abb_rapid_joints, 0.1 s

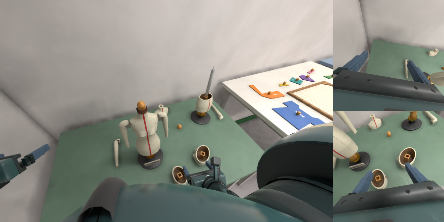R joints -47 24 -19 136 142 49 54, 266 -224 857, 75 -12 -65, -14 -99 1, 90. L joints -9 31 13 136 -149 71 10, 442 314 1027, 82 -8 -57, -9 -100 1, 110. Torso joints 472. Base. Head -21 45. Camera 105 -29 1402, 66 -25 -71, -36 -93 0
T_ROB_R: MoveAbsJ [-47.5,23.6,-19.0,136.5,142.1,49.3,54.3], vmax, fine, tool0;
T_ROB_R: g_MoveTo 90.4;
T_ROB_L: MoveAbsJ [-9.4,30.6,13.1,136.4,-149.2,71.0,10.3], vmax, fine, tool0;
T_ROB_L: g_MoveTo 110.0;
Set_torso [471.5];
Set_base [0.0,0.0,0.0];
Set_head [-21.0,44.9];

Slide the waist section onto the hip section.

T_ROB_R: MoveAbsJ [-47.2,24.2,-19.3,136.0,142.4,48.5,54.1], vmax, fine, tool0;
T_ROB_R: g_MoveTo 89.9;
Set_base [-0.1,-0.2,0.0];
